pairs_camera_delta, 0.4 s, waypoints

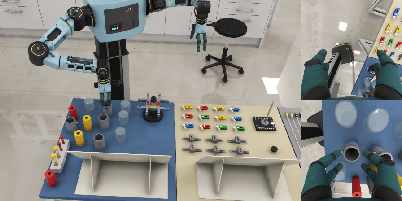R -246 -4 1630, -2 73 69, 11 68 -72, 47, tips 19 -32 131, 19 32 131, -19 32 131, -19 -31 131. L 274 -334 1715, -2 73 68, 21 67 -71, 112, tips 19 66 131, 19 -66 131, -19 -66 131, -19 66 131. Base. Camera 1226, 2 -73 -68

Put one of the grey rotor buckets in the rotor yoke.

R: position x=+1 y=+24 z=+23 rotation rx=-0.5 ry=-0.3 rz=+0.3 grip=+1 thumb thumb_x=+0 thumb_y=+0 thumb_z=+0 index index_x=+0 index_y=+0 index_z=+0 middle middle_x=+0 middle_y=+0 middle_z=+0 ring ring_x=+0 ring_y=+0 ring_z=+0 | L: position x=+0 y=+0 z=+0 | base forward=+0 left=+0 turn_left=+0.0
